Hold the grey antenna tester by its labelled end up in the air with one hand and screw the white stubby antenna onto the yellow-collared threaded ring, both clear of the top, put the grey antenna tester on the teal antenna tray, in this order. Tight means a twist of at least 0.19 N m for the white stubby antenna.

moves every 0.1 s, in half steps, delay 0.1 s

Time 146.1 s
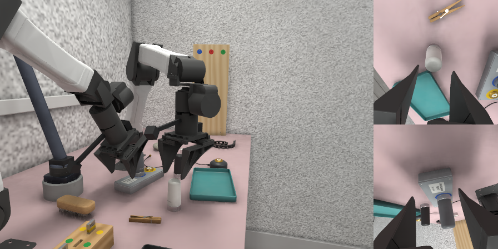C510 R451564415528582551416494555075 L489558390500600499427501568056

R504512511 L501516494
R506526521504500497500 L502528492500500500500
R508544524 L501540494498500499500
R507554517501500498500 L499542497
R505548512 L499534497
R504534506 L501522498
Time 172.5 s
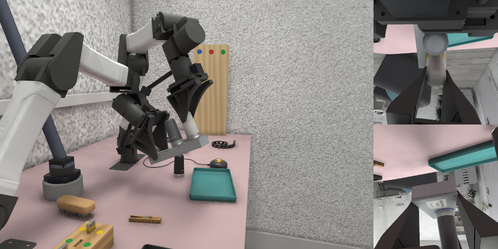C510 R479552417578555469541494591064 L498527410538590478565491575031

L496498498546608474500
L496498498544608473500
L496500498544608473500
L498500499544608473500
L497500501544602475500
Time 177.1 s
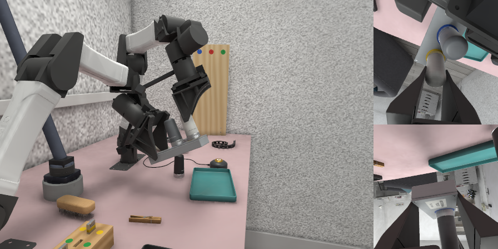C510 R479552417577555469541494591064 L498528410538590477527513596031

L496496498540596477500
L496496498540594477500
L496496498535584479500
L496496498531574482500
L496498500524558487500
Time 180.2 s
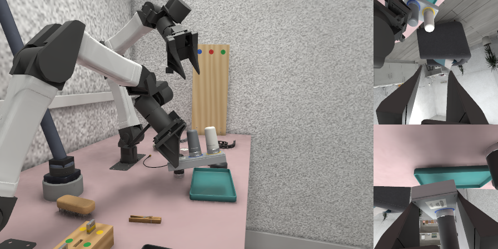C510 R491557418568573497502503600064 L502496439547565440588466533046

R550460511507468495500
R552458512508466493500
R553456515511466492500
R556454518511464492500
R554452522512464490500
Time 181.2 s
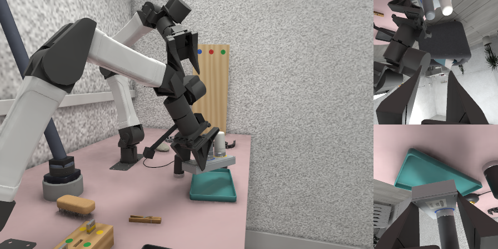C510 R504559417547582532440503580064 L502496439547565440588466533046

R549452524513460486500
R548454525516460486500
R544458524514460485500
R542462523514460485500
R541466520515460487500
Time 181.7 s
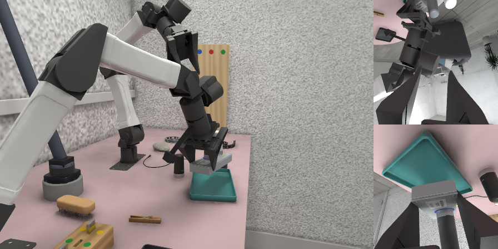C510 R509559417532583546416502555064 L502496439547565440588466533046

R540472519515460487500
R536474518515462487500
R531476518515466487500
R525472517514472489500
R523470518514480489500
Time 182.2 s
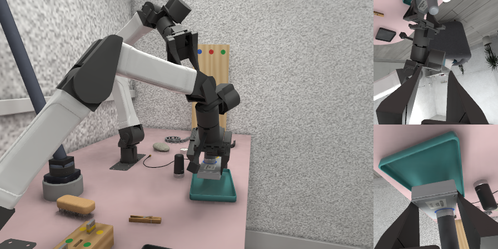C510 R514563416516582554404501527064 L502496439547565440588466533046

R521464521516488490500
hold
R517458524
hold
R518462522514494489500
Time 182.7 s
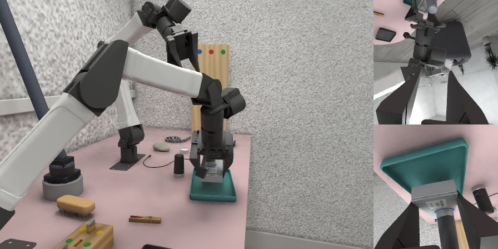C510 R514565416512582556402501519064 L502496439547565440588466533046

R518474522513490491500
R520488523513488491500
R521500521513488491500
R522506519513490491500
R514512516512492495500
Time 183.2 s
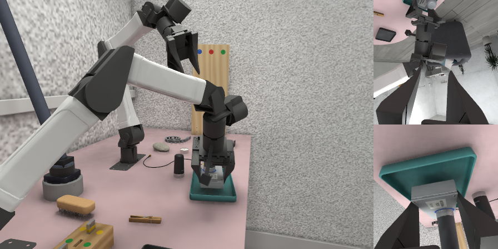C510 R515571415508583555401501514064 L502496439547565440588466533046

R506514510508496497500
R501510507504498500500
R493516501501498503500
R495516497501500503500
hold
hold
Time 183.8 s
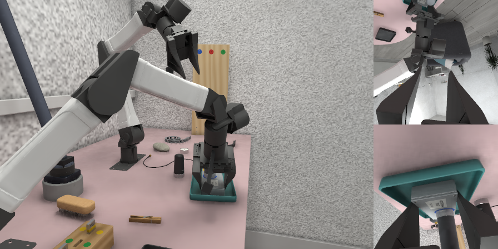C510 R515574415507583555401500513064 L502496439547565440588466533046

R495516497498498504511
R495512496
R496510494
R496508498
R496494498
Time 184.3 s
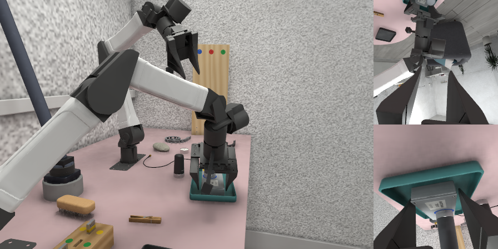C510 R515575414507583555401500513075 L502496439547565440588466533046

R497476496
R499456493502500501500
R498438490
R497418483
R497404479
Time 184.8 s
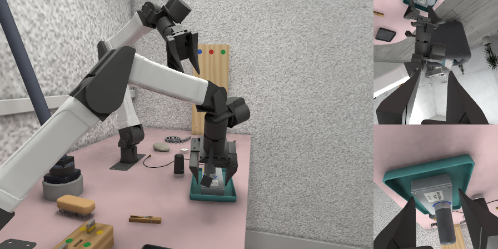C510 R514569413506584554401499513075 L502496439547565440588466533046

R498398472
R496404467
R495422469
R494442475500500500500
R495466487
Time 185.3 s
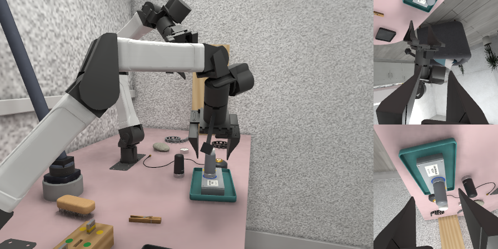C510 R514548406507583555401499513075 L502496439547565440588466533046

R498482495
hold
R499502497499498502500
hold
R500500500
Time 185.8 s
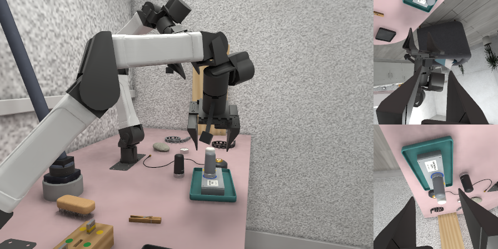C510 R513543404507584554401500513075 L502496439547565440588466533046

hold
hold
hold
hold
hold
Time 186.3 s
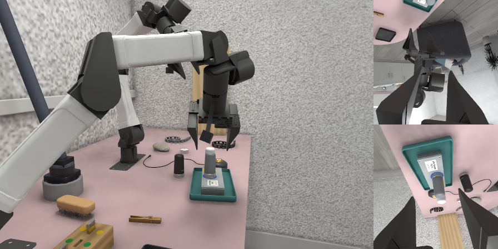C510 R513543404507584554401500512075 L502496439547565440588466533046

hold
hold
hold
hold
hold
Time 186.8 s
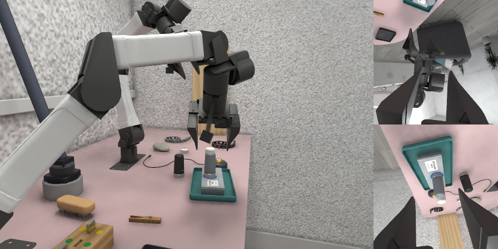C510 R513543404507584554401500512075 L502496439547565440588466533046

done
